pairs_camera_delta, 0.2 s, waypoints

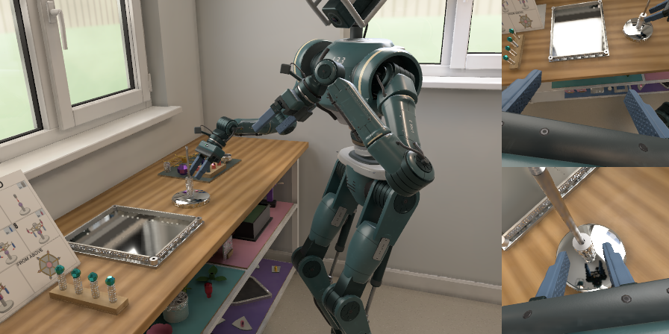R -200 24 1651, -54 83 -14, -57 -24 78, 44. L 49 -102 1205, -67 59 45, 54 -3 84, 110. Base. Camera 660, -3 -94 -33

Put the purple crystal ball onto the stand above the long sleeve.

R: position x=+8 y=-34 z=+7 rotation rx=+2.4 ry=+5.9 rz=-1.8 | L: position x=+0 y=+1 z=+0 | base forward=+0 left=+0 turn_left=+0.0
